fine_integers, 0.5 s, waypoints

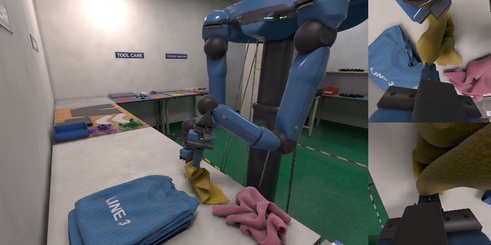R 317 -120 798, 1 1 -100, 99 14 1, 8. L 390 6 922, 15 -7 -99, -71 69 -16, 4. Base. Camera 807 483 1278, -58 -76 -29, -80 60 -1
31679,-12009,79766,20625,23674,159,824,38972,564,92185,-11758,27807,-1855,380,0,0,0

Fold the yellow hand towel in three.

32398,-11933,79342,20663,23667,85,330,39017,558,92166,-11786,27803,-1856,430,3,-19,0
